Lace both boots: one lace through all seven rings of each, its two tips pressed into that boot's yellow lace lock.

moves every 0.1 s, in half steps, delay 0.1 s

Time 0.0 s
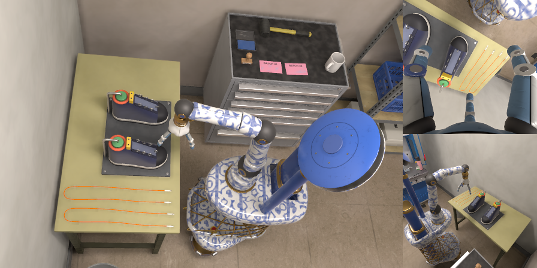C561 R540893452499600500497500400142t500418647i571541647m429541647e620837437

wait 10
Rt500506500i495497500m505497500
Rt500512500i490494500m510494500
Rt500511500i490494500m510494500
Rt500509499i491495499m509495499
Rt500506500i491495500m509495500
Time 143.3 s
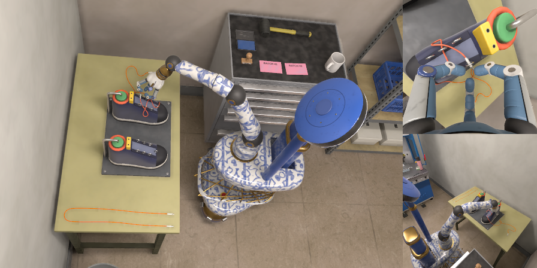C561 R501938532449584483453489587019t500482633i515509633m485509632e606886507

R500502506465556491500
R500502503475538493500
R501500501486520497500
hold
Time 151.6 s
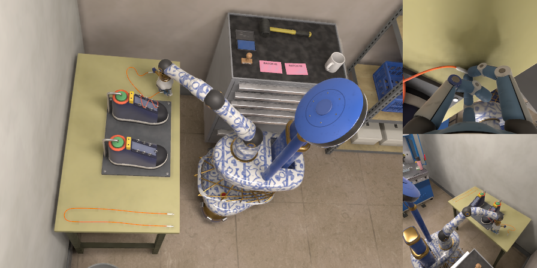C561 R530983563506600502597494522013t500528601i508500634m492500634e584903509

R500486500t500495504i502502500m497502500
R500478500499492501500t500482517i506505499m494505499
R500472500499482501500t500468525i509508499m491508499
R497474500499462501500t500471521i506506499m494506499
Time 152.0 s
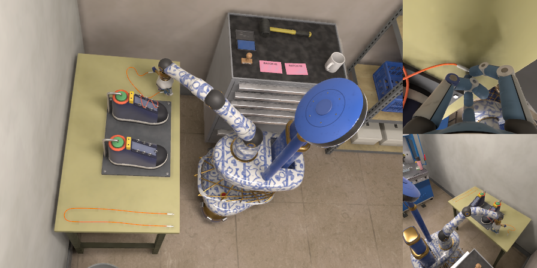C561 R530981563506600501597494525012t500521607i510503633m489503633e585902509

R496484498496440501500t500476514i502504500m498504500
R496492498494424503500t500485507
R496496498494414503500t500490504
R496498498496410504500t500495502
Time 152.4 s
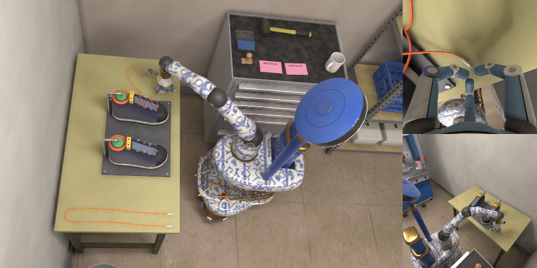C561 R529977563504600501579496562016t500488630i515509632m484509632e588900511

R496500498496410504500
R496498498496412504500t500499501
R493498498498412504500
R494498500498410504500
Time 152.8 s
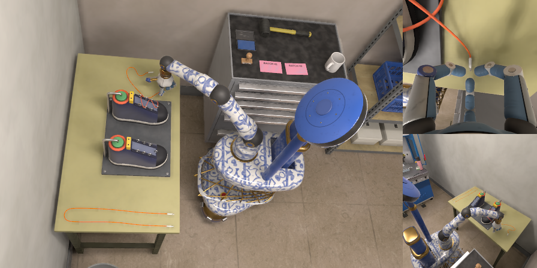C561 R528977563501600500522500598019t500483632i515509632m485509632e591899514

R496498498498410504500
R496498498500410506500
R496498498500410506500
R496498498501410504500
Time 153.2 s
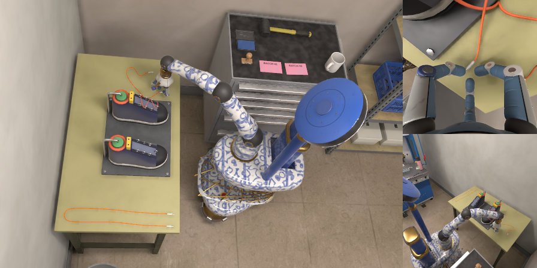C561 R527976562498600500455499589019t500483632i515509632m485509632e593897517

R494498497501410504500
R494498497503410506500
R494500500503412506500
R497500500504416504500
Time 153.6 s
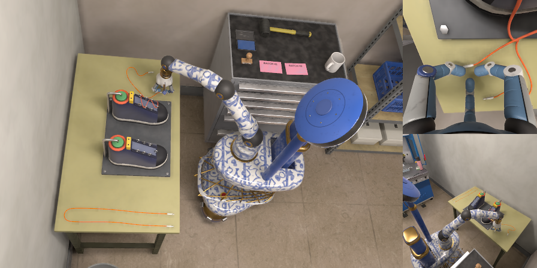C561 R526976562495600499409496541019t500483632i515509632m485509632e596896520

R496498498504422504500
R496498498504442504500
R497498500503464503500
R499500499501482501500
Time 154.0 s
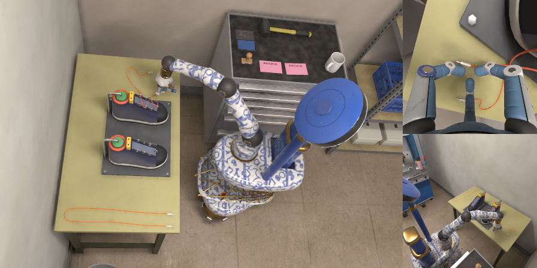C561 R525976562492600498401492486019t500483632i515509632m485509632e598896523

R500500500
hold
hold
Rt500505504
Rt500511504
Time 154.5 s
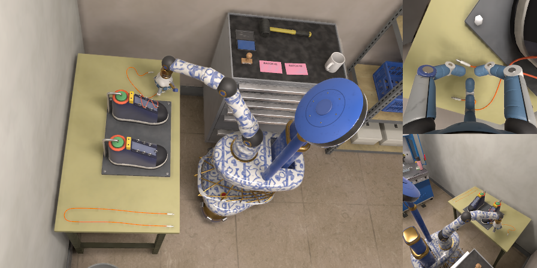C561 R525976562492600498403492478019t500483632i515509632m485509632e599896523

Rt500517496
Rt500522486
Rt500521485
Rt500519483
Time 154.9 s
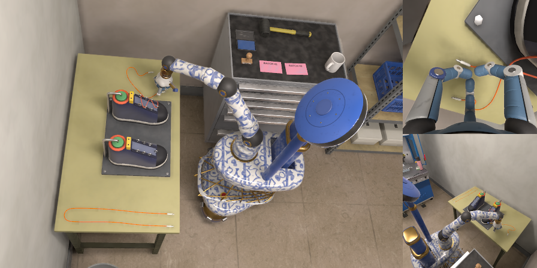C561 R525976562492600498403492478007t500500630i515509632m485509632e599896523

Rt500517482
Rt500515482
Rt500510487
hold
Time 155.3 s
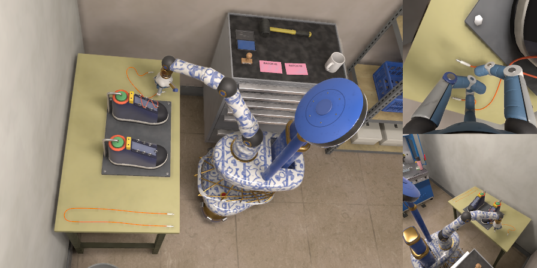C561 R525976562492600498403492478023t500523608i515509632m485509632e599896523

hold
R501504501
R504512502t500500501
R507520502499498501500t500500501
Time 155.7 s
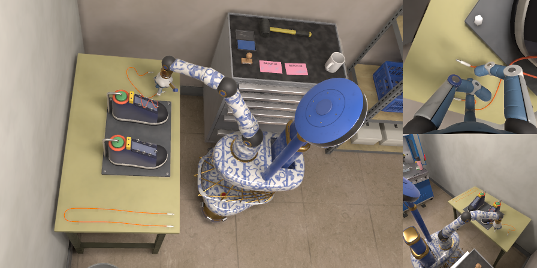C561 R525976562492600498403492478026t500528601i515509632m485509632e599896523

R507526502
R504524502
R503522500
R500516500t500500498
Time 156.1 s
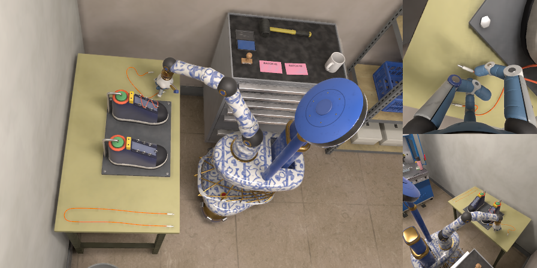C561 R526981562491600498403491477026t500528602i515509632m485509632e599896524

R500510500
hold
hold
hold
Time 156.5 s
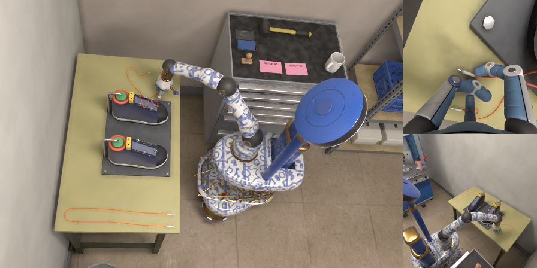C561 R526984562491600498403491477026t500528600i515509632m485509632e598897525

Rt500500501i492495502m508495502
Ri492495500m508495500
Rt500500502i491494499m509494499
Ri489494496m511494496
Ri489494495m511494495
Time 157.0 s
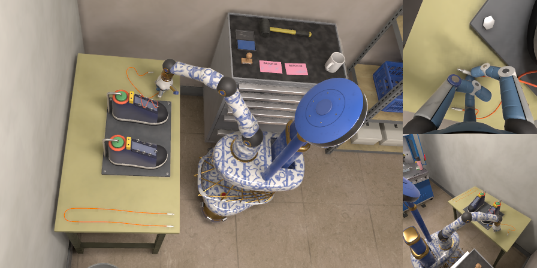C561 R526984562491600498403491477016t500528601i509505634m491505634e598897525

Rt500500499i488495494m512496494
Rt500500498i488497493
hold
Ri488499493
hold
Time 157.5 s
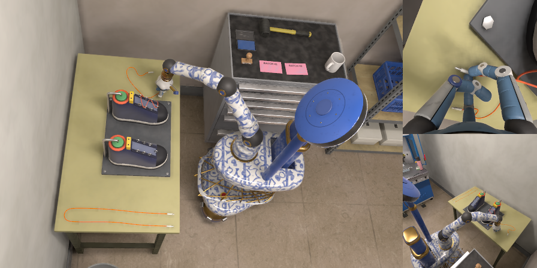C561 R526983562491600498403491477013t500528600i508501635m492501635e598897525

hold
R500492500
R500478500499498501500
R496452496493496510500
R493430493486494518500
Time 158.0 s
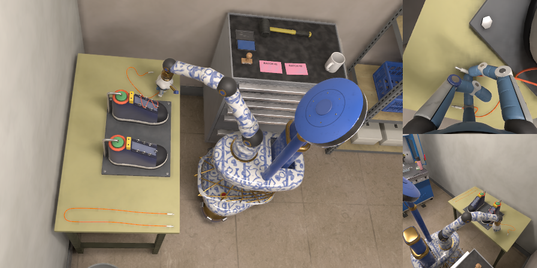C561 R526981562491600497403490477013t500528600i508501635m492501635e599896524

R491414487480490526500
R488406484475488531500
R485400484473486536500
R484400482474486540500
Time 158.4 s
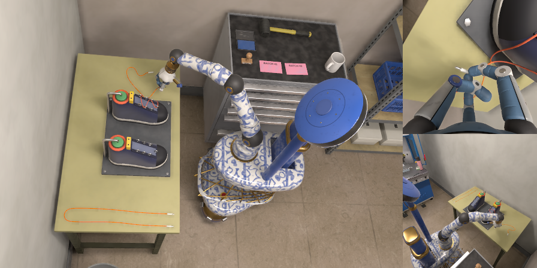C561 R523964559474595483409470473013t500528600i508501635m492501635e607892526

R480404478474488540500
R474408472474488540500
R466414466476488541500
R459418461477488543500
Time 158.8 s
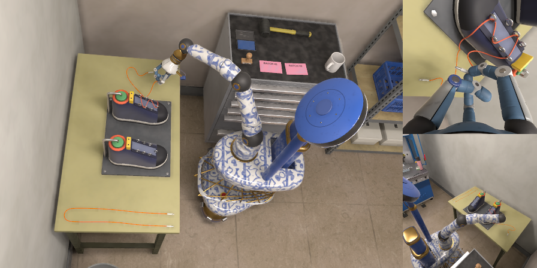C561 R518942553451579463425440473013t500528600i508501635m492501635e615889529

R456420458477490543500
R455424457477492543500
R454436453478492544500
R451454447478492544500
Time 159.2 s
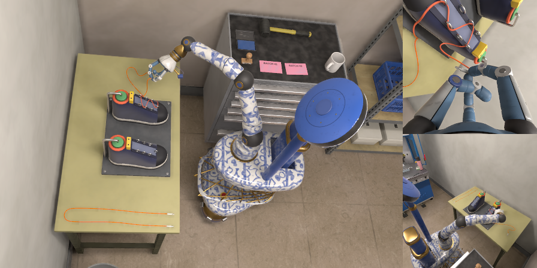C561 R509924544433553448449416479013t500528601i508501635m492501635e618889531

R449476441477494546500
R446494435480496546500
R446508435480498543500
R449516438481498539500
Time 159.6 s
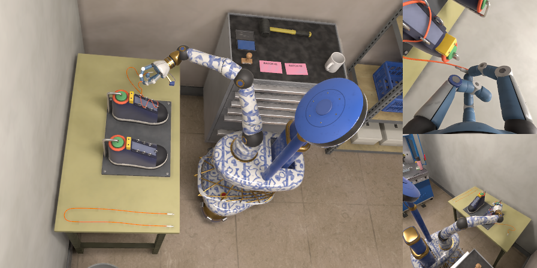C561 R497916531424520439481402491013t500528600i508501635m492501635e617891534

R461524452487500528500
R473530465492500518500
R485528481495500510500
R492522494
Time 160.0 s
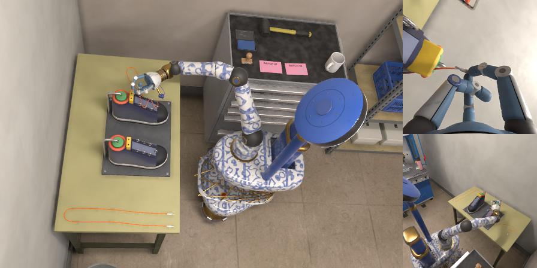C561 R489920520422497437503400501013t500528600i508501635m492501635e613898541

R499510499
hold
hold
R499506499499500499500
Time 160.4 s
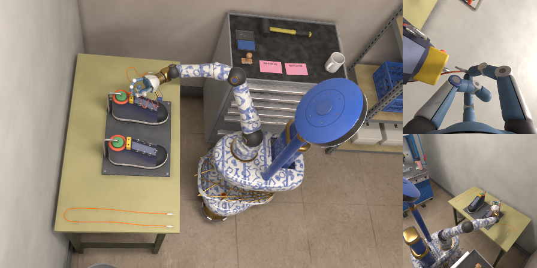C561 R488923520422496437504400502013t500528600i508501635m492501635e612900542

R499510499497500497500
R497514500497500494500
R497518500496500493500
R497516500
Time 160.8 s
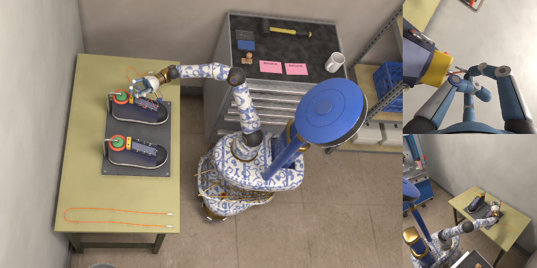C561 R487925520422497437501400504013t500528600i508501635m492501635e611900542

R500512500499500499500
R500510500
R500508500
hold
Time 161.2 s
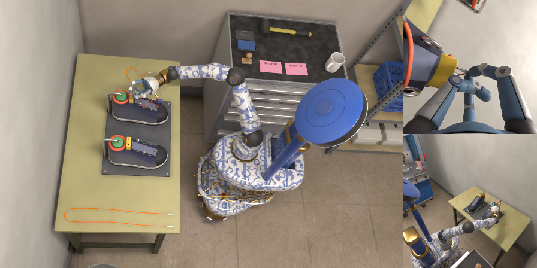C561 R487927520422497437500400505014t500528601i508503636m492503636e610901543

hold
R500502500
R500498500
R500492500
R500488500
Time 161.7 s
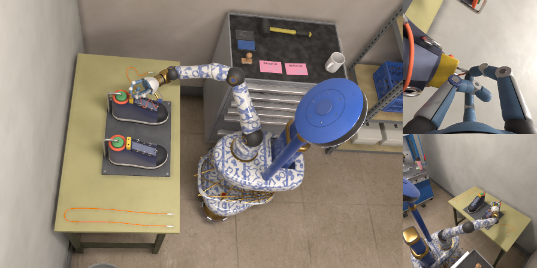C561 R487927520422497437500400505014t500528600i508503636m492503636e610901543

R499488499
R499492499
R500496500
hold
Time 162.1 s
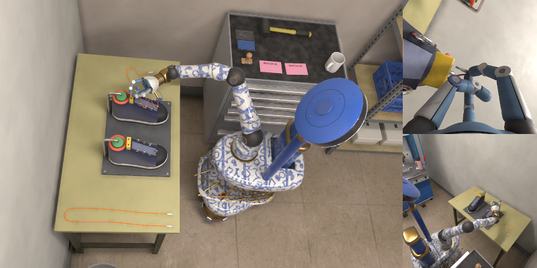C561 R487925519422497437500400505013t500528601i508502635m492501635e611901542

hold
R497504500501500501500
R497506500503500506500
R497510500
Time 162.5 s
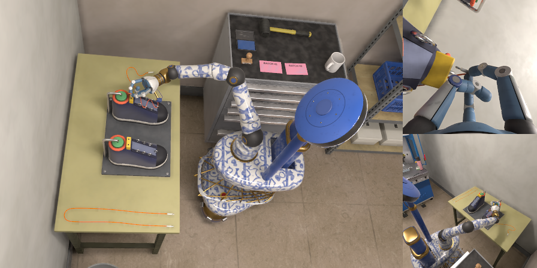C561 R486926520422497437501400504013t500528600i508502635m492501635e610901542

R500510500
R500508500501500501500
R500506500
hold
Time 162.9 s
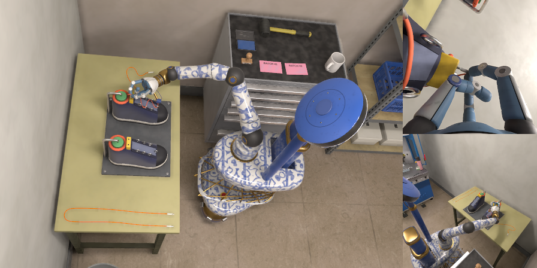C561 R486927520422496437503400503013t500528600i508502635m492502635e610902543

hold
hold
R499506501
R499508501
R500512500
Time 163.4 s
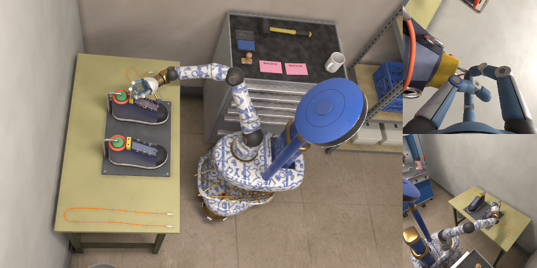C561 R486928520422496437503400503013t500528600i508502635m492502635e610902544

R499516499
R497518500
R499520501
R499518501
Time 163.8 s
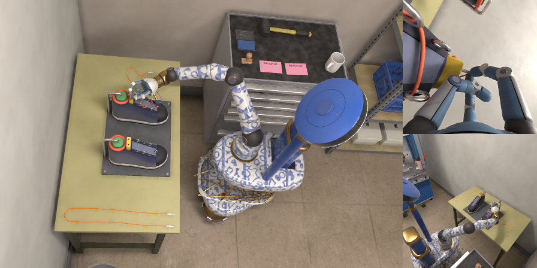C561 R486930519422495437503400503015t500528600i508505636m492505636e609903544

R497520500t500499502
Rt500497502
Rt500495502
Rt500492505
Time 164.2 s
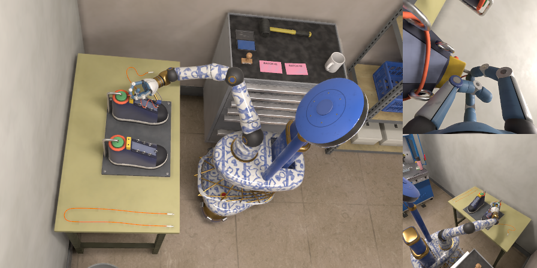C561 R487931520422497437502400502016t500529600i508506636m492505636e609903544

Rt500491506
Rt500492505i505503502m495503502
R496520501t500495500i507505498m493505498
Rt500499495i510507502m490507502
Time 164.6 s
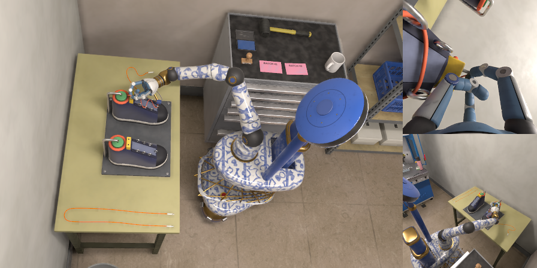C561 R487930519422498437501400501011t500522601i508504636m491504636e609902543

Rt500502492i516510508m484510508
Rt500506492i516509507m484510507
Rt500507496i517510505m483510505
Rt500507505i518510504m482510504
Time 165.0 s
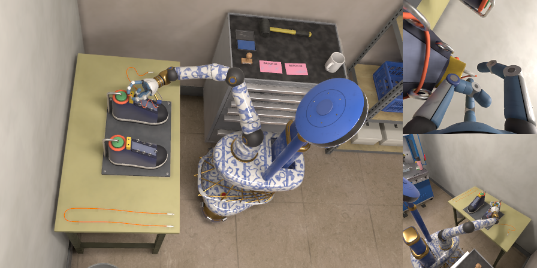C561 R487931519422500437500400500037t500526590i523514642m476514642e609902543

Rt500503516i518510503m482510503
Rt500496524i518510501m482510501
Rt500486530i519511499m481511499
Ri519511498m481511498
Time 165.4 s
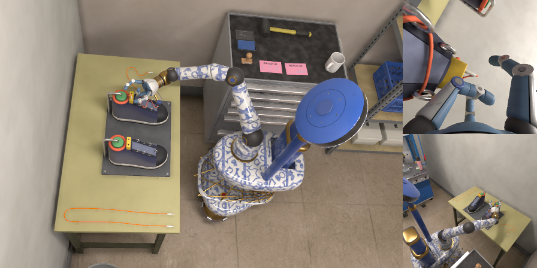C561 R487931519422499438501400501073t500533601i543526645m456526645e609903543

Rt500487511i519511496m481511496
Rt500492504i517510495m483510495
Rt500481509i491494503m510494503
R500516506t500460515i481488504m520488504
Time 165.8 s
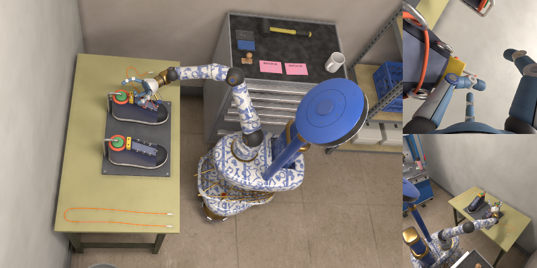C561 R487930519422500437500400500100t500522617i566538642m434539642e609902543

R507512510m520488505
R515504522i486492501m513492501
R516492532i488493501m511494501
R522474539i489494498m510494499
